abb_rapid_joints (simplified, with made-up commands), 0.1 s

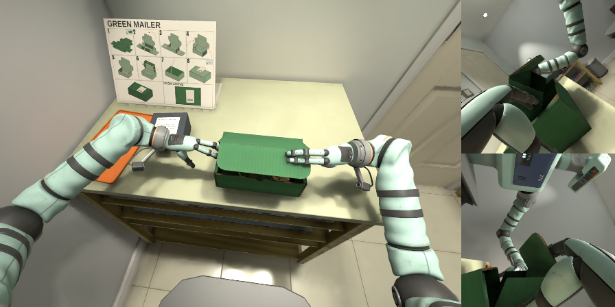R joints 28 22 3 98 149 -105 -60, 442 -110 953, 19 86 -48, -47 51 72, 81, tips 12 -10 103, 17 92 103, 3 89 105. L joints 34 51 -25 103 133 -69 -43, 455 124 898, 3 -53 -85, -5 84 -53, 81, tips 12 10 103, 17 -88 105, 3 -90 105. Torso joints 213. Base. Head 7 43. Camera 158 10 1328, 60 9 -79, 12 -99 -2
T_ROB_R: MoveAbsJ [28.4,22.5,2.7,98.5,148.5,-105.3,-60.2], v10, fine, tool0;
T_ROB_R: g_MoveTo 80.6;
T_ROB_R: Set_thumb [12.1,-10.0,102.8];
T_ROB_R: Set_index [17.4,91.6,103.2];
T_ROB_R: Set_middle [3.1,89.5,105.2];
T_ROB_L: MoveAbsJ [34.3,50.9,-24.6,103.1,133.4,-68.8,-43.4], v10, fine, tool0;
T_ROB_L: g_MoveTo 80.6;
T_ROB_L: Set_thumb [12.4,10.2,103.0];
T_ROB_L: Set_index [17.5,-87.9,104.6];
T_ROB_L: Set_middle [3.2,-89.6,105.4];
Set_torso [213.0];
Set_base [0.0,0.0,0.0];
Set_head [6.9,43.0];

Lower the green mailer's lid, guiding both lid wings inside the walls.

T_ROB_R: MoveAbsJ [28.6,22.6,2.4,98.2,148.9,-105.8,-60.5], v20, fine, tool0;
T_ROB_R: Set_thumb [13.1,-7.5,102.8];
T_ROB_R: Set_index [18.3,88.3,105.0];
T_ROB_R: Set_middle [3.2,88.8,105.0];
T_ROB_L: MoveAbsJ [34.4,50.8,-24.7,103.1,133.2,-68.8,-43.3], v20, fine, tool0;
T_ROB_L: Set_thumb [12.5,10.1,103.6];
T_ROB_L: Set_index [17.6,-89.6,104.5];
T_ROB_L: Set_middle [2.7,-90.6,105.2];
Set_base [0.0,-0.1,0.0];
